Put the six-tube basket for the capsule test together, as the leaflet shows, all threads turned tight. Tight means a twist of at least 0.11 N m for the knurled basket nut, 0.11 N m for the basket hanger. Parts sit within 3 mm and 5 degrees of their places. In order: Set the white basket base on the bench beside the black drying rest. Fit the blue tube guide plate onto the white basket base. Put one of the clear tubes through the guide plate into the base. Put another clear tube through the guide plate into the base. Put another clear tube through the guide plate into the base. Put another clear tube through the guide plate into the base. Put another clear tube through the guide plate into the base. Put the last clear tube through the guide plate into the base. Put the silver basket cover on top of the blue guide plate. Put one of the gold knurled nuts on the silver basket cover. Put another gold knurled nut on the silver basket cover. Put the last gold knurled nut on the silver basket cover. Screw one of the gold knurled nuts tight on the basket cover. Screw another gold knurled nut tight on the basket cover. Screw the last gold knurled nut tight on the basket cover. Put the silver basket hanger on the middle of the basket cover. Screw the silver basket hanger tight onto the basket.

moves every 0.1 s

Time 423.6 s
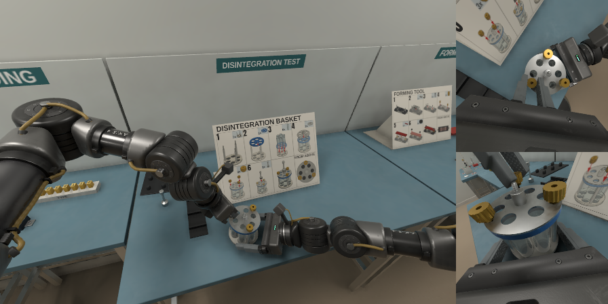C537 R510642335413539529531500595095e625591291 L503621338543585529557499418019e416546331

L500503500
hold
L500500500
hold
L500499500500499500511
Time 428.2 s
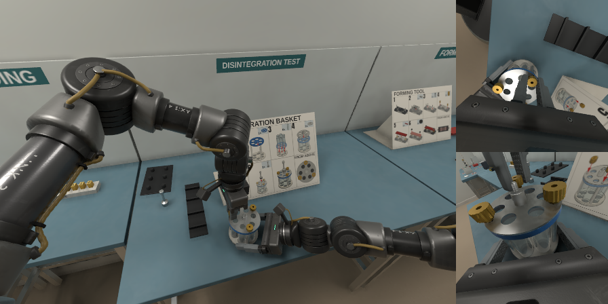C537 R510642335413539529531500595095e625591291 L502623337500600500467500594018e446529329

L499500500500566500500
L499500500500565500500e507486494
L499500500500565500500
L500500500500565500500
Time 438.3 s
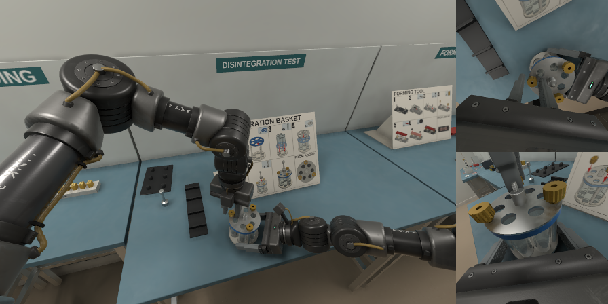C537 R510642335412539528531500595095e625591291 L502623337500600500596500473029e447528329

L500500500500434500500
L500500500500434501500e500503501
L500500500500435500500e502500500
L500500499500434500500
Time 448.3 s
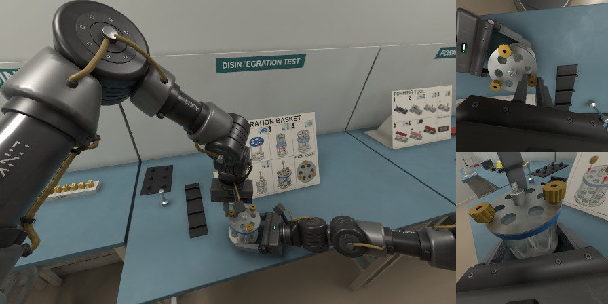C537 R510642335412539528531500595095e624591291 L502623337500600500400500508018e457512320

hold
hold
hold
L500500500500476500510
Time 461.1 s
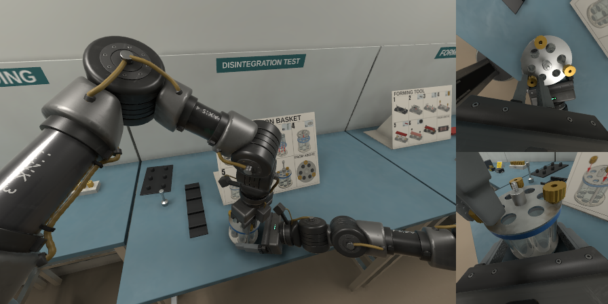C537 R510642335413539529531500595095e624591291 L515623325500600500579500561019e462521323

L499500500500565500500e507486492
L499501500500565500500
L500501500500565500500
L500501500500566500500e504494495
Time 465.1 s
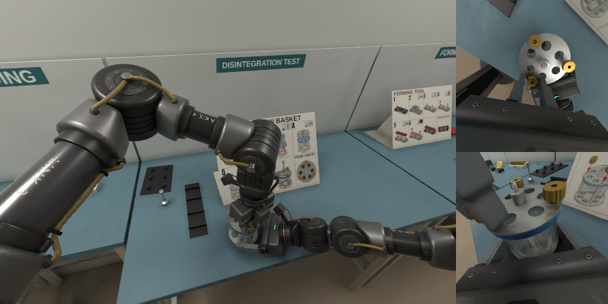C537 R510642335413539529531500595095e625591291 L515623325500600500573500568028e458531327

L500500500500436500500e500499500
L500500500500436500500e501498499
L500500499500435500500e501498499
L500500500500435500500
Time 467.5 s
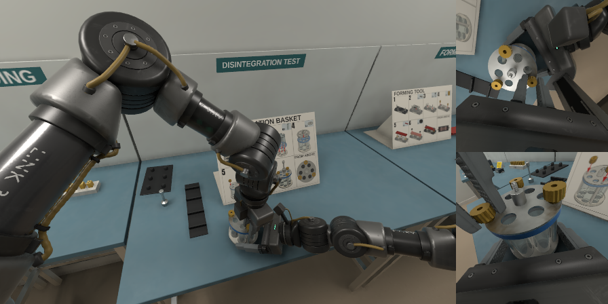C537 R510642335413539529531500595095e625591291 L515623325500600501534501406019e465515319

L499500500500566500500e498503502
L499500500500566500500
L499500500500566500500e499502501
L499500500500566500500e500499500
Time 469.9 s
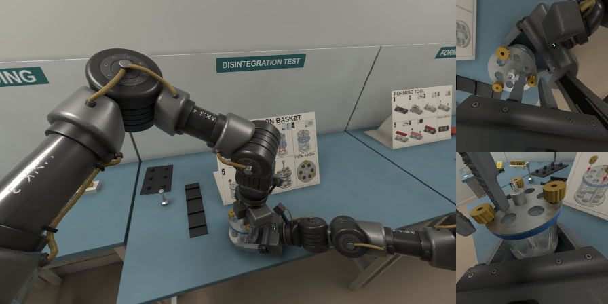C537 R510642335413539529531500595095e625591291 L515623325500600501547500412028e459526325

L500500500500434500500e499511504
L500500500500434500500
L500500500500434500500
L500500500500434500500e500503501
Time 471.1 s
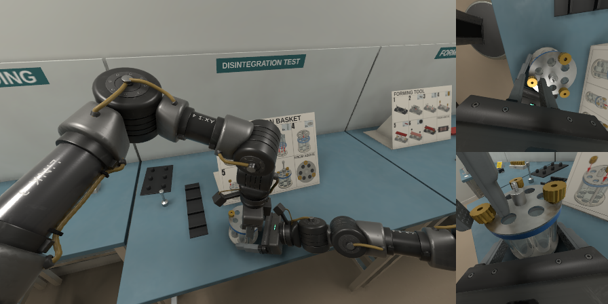C537 R510642335412539529531500595095e625591291 L515623325500600500499500600028e458532328

L500500500500435500500
L500500500499442500472e499504501
L500500500500483500500
L499499500500529500500
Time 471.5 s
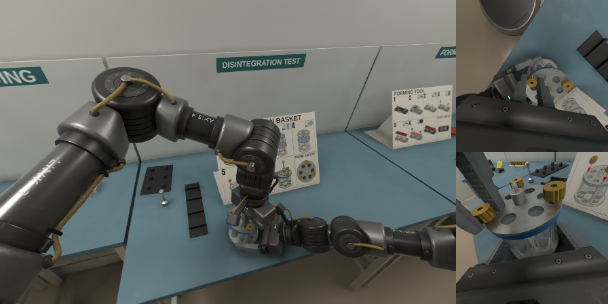C537 R510642335412539529531500595095e625591291 L515623325500600500438500578019e458532327

L499500500500558500500e504486495
L499500500500565500500
L500500500500566500500
L500500500500567500500e506485493
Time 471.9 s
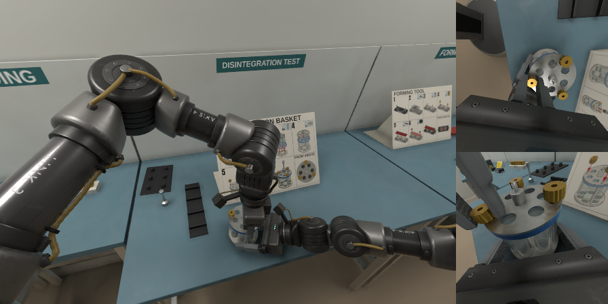C537 R510642335413539529531500595095e625591291 L515623325500600500514500599018e459527326

L500500500500566500500
L500500500500566500500
L500500500500566500500e507485492
L500500499500566500500
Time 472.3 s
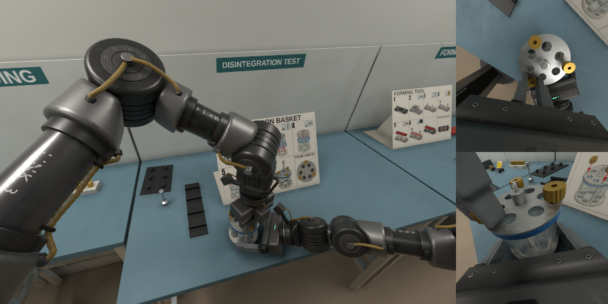C537 R510642335413539529531500595095e625591291 L515623325500600500586501551018e462521323

L500500499500566500500
L500500499500566500500
L499500499500565500500
L499500499500566500500e503493496
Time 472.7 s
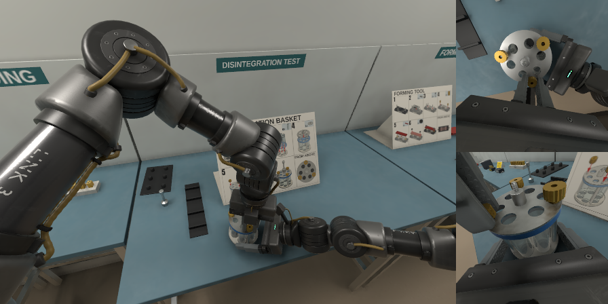C537 R510642335413539529531500595095e625591291 L515623325499600500594501466018e464517320

L499500500500567500500
L499500500500566500500e499500500
L499500500500566500500
L499500500500565500500e497502502
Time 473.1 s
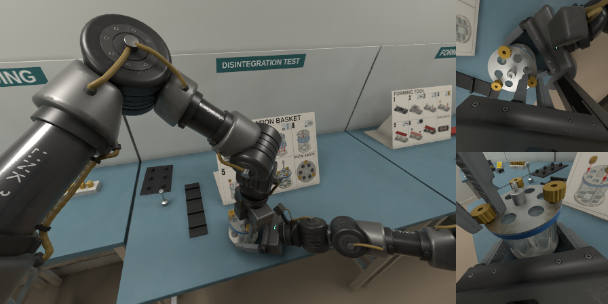C537 R510642335413539529531500595095e624591291 L515623325500600501543501410018e465515319

L499500500500566500500
L499500500500566500500e498501502
L499500500500566500500
L499500500499565500500e497503502
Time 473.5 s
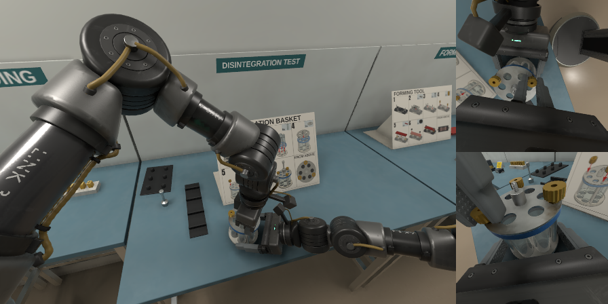C537 R510642335413539529531500595095e624591291 L515623325500600501448501415018e465515319

L499500500499566500500
L499500500500567500500
L499500500500566500500
L499500500500562500500
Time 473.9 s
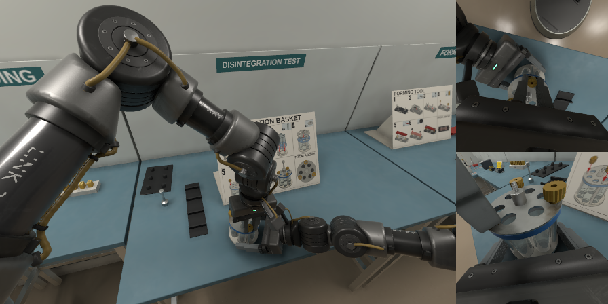C537 R510642335413539529531500595095e625591291 L515623325501600500401501486018e466513318

L499500500500541500500
L499500500500518500500
hold
hold
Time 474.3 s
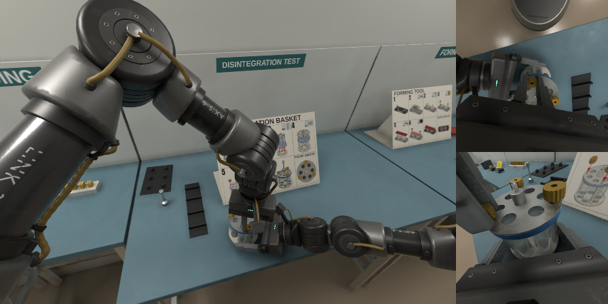C537 R510642335413539529531500595095e625591291 L515623325500600500403501523018e467511316

L500500500500475500510
L500500500500451500500
L500500501500436500500
L500500501500435500500
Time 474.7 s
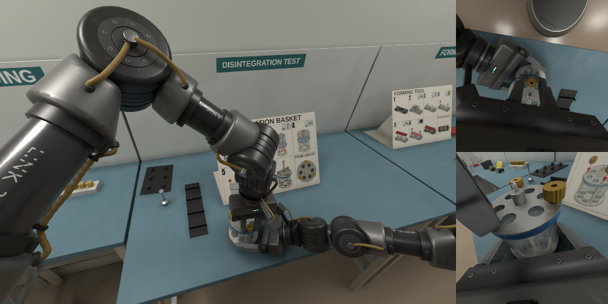C537 R510642335413539529531500595095e625591291 L515623325501600500404500473028e465514319

L500500500500433500500
L500500500500434500500e495510507
L500500500500435501500
L500499500500435501500
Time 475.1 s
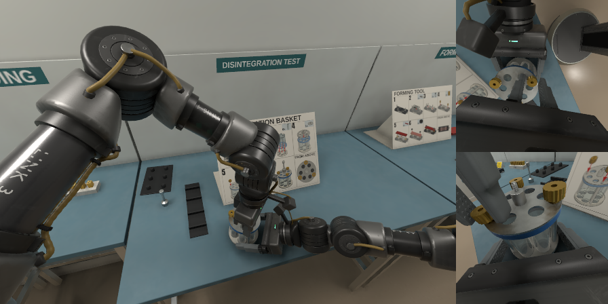C537 R510642335413539529531500595095e625591291 L515623325501600500451500413028e463519322

L500500499500434500500
L500500500500434500500
L500500500500434500500
L500500500500434500500
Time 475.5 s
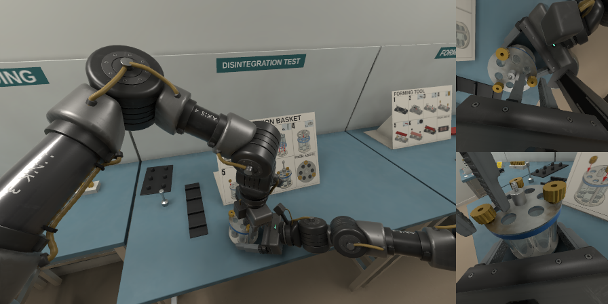C537 R510642335413539529531500595095e625591291 L515623325500600500546500411028e460525325

L499500500500434501500e496511505
L500500500500434501500
L500500500500435500500
L500501500500434500500
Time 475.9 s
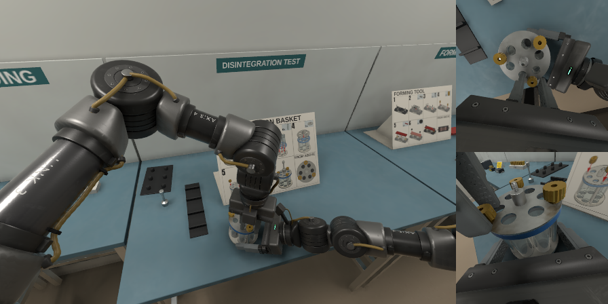C537 R510642335413539529531500595095e624591291 L515623325500600500598500480028e458530327

L499500500500434501500e501502500
L500500500500434501500
L500499499501435501500e501497499
L500500499500434500500e500499500
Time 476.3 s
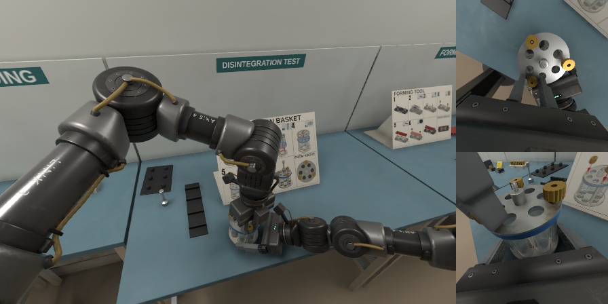C537 R510642335413539529531500595095e625591291 L515623325499600500584501554028e458532328

L500500500500435500500e500499500
L500500500500435500500e501498499
L500500500500434500500
L500500500500434500500e499500500
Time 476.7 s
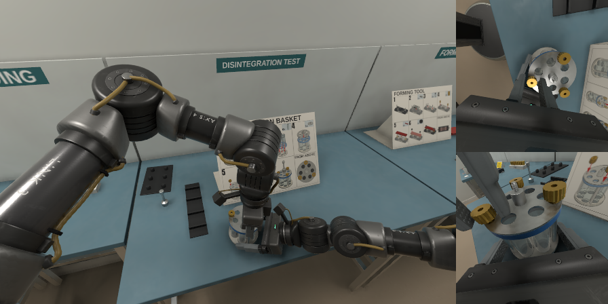C537 R510642335413539529531500595095e625591291 L515623325500600500501500600028e458531327

L500500500500434500500e500500500
L500500500500443500472
L500500500500483500500
L499500500500529500500e501493498
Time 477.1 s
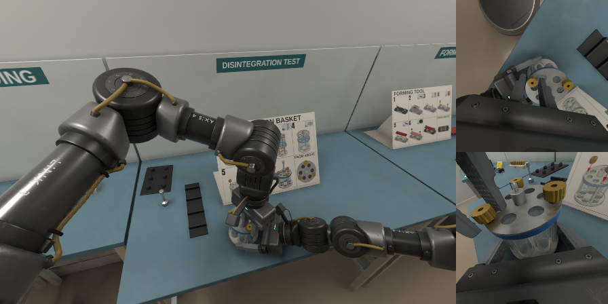C537 R510642335413539529531500595095e625591291 L515623325500600500437500578026e458532328

L500499500500558500500
L500500500500565500500
L500499500500566500500e504485494
L500499500500566500500
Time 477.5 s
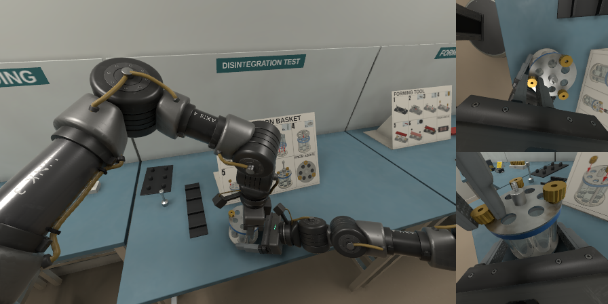C537 R510642335413539529531500595095e625591291 L515624325500600500504500600018e459528326

L500499500500567500500e506483492
L500499500500566500500
L500499500500565500500
L499499500500566500500e507485492
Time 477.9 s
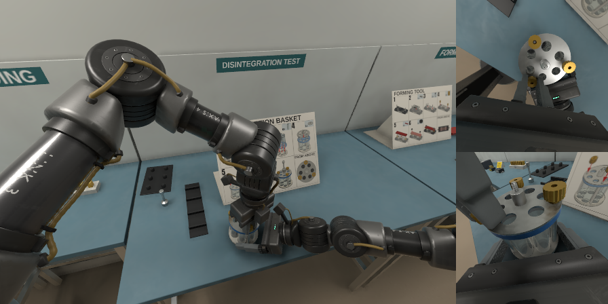C537 R510642335413539529531500595095e625591291 L515623325500600500586500550018e462522323

L499499500500566500500
L499500500500566500500
L500500500500566500500e508486490
L499500500500565500500e505492494
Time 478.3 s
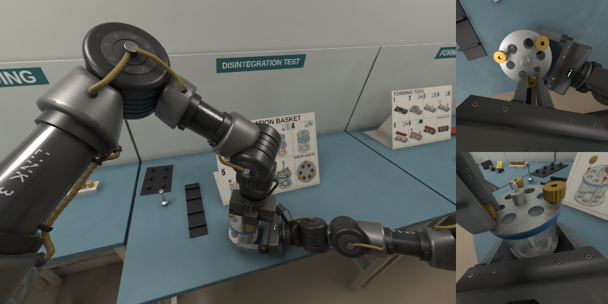C537 R510642335413539529531500595095e624591291 L515624325500600500594500465018e464517320

L499500500500566500500
L499499500500566500500e498501501
L499500500500566500500
L499500500500566500500e497502502
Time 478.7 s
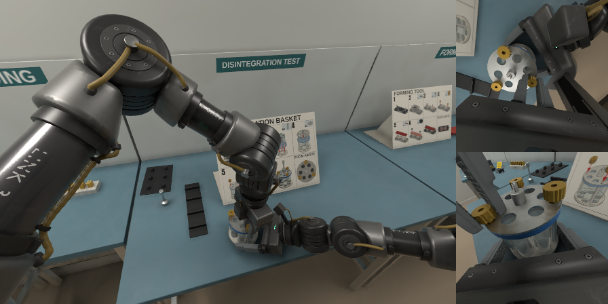C537 R510642335412539529531500595095e625591291 L515623325500600500532500405018e465515319

L499500500500566499500
L499500500500565500500e497501502
L499500500500565500500
L500500500500566500500e498502502
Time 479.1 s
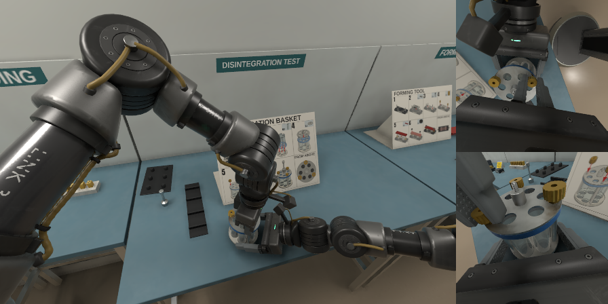C537 R510642335412539529531500595095e625591291 L515623325500600500447501415018e465515319

L499500500500566500500
L499500500500566500500
L499500500500566500500
L500500500500562500500
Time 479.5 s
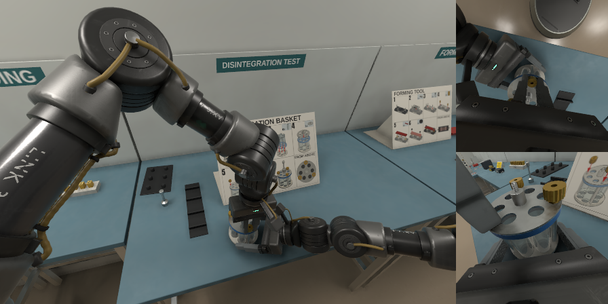C537 R510642335413539529531500595095e625591291 L515623325501600500403501476018e466513318

L500500500500542500500
L500499500500519500500
hold
hold
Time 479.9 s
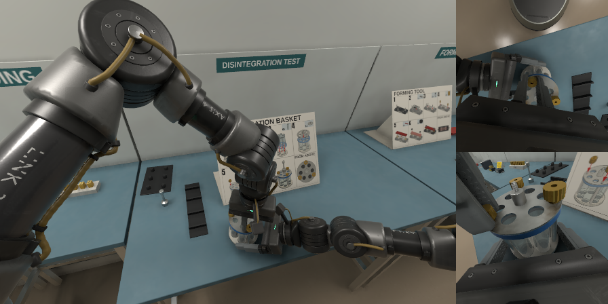C537 R510642335413539529531500595095e625591291 L515623325500600500403500524018e467512316

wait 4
L499498500
hold
hold
L500499500500475500510
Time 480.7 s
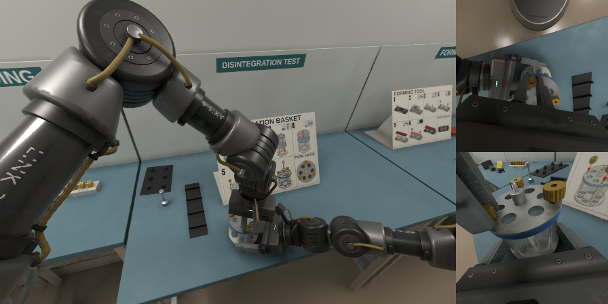C537 R510642335412539529531500595095e625591291 L515623325501600500403501523018e467512316

L500499500500451501500
L500499500500435501500
L499500500500434500500
L500500500500434500500
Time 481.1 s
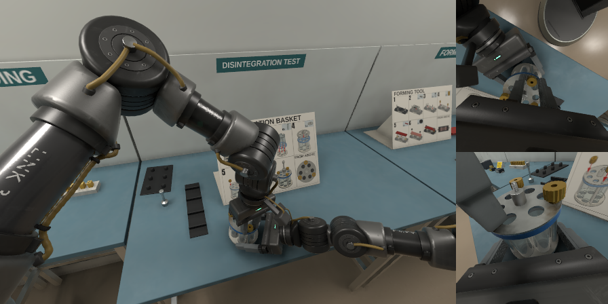C537 R510642335412539529531500595095e625591291 L515623325501600500418500443028e464516320

L500500500500434500500
L500500499500434500500e496511506
L500500500500434500500
L500500500500434500500
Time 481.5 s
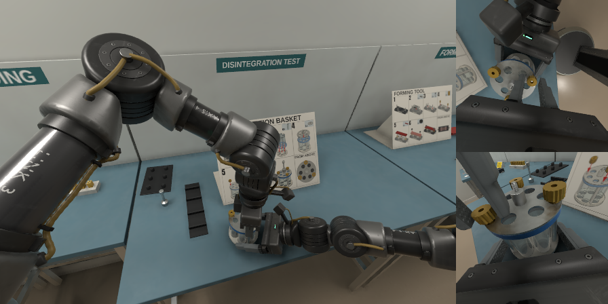C537 R510642335412539529531500595095e625591291 L515623325500600500482500402028e461521323

L500500500500434501500
L499500500500434501500
L500500500500434500500
L500500500500434500500e496512505
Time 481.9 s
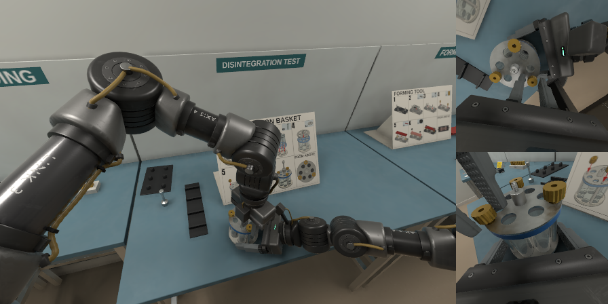C537 R510642335412539529531500595095e625591291 L515623325500600500573500432028e459526326

L500500499500434500500
L500500499500435501500
L500500499500434501500e499509503
L500500500500433500500e501500500
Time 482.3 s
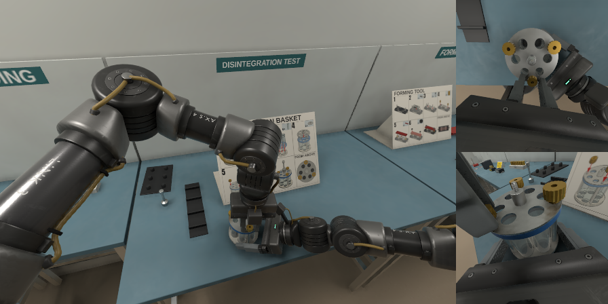C537 R510642335412539529531500595095e625591291 L515623325500600500599500514028e458531327

L500500500501434500500
L499500500500435500500e500500500
L500500500500434500500e501502500
L500500500500434500500e499499500
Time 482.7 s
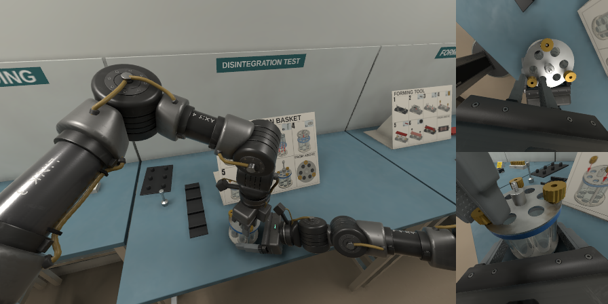C537 R510642335412539529531500595095e625591291 L515623325500600500553500585028e458531327

L500500499500434500500e500500500
L499500500500433500500
L500500500500442500472e501498499
L500500500499482500500e503490496
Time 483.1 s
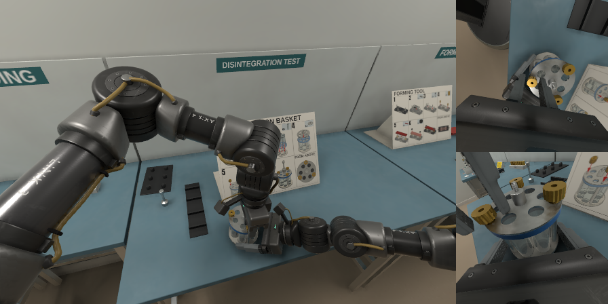C537 R510642335412539529531500595095e625591291 L515623325500600500475500597028e458532327

L500499500500525500500
L500499500500553500500
L500499500500560500500e504487495
L500499500500560500500
